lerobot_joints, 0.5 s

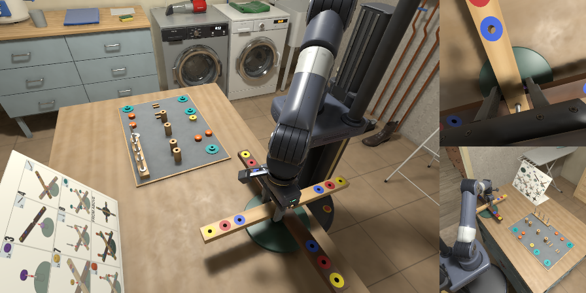R joints -47 53 65 0 62 43, 441 406 85, 0 0 -100, 6 -100 0, 48. Torso joints 533. Base. Camera 705 700 636, -27 -69 -67, -94 34 2
{"j1.pos": -46.6, "j2.pos": 52.8, "j3.pos": 64.9, "j4.pos": 0.3, "j5.pos": 62.3, "j6.pos": 43.4, "grip.pos": 44, "t1.pos": 533.0, "forward.pos": 0.0, "left.pos": 0.0, "turn_left.pos": 0.0}

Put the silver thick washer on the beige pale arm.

{"j1.pos": -42.5, "j2.pos": 48.4, "j3.pos": 65.2, "j4.pos": 0.2, "j5.pos": 66.5, "j6.pos": 44.9, "grip.pos": 43, "t1.pos": 533.0, "forward.pos": 0.1, "left.pos": 0.1, "turn_left.pos": 0.0}
